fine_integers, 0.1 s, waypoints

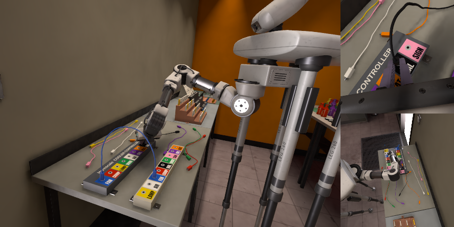R 683 -125 54, 17 -68 -71, -97 -24 0, 12. Base. Camera 741 717 449, -20 -94 -27, -98 19 8
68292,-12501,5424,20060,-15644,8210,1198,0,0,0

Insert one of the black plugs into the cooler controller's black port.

68323,-12719,4921,19997,-15617,8251,2198,23,-14,1
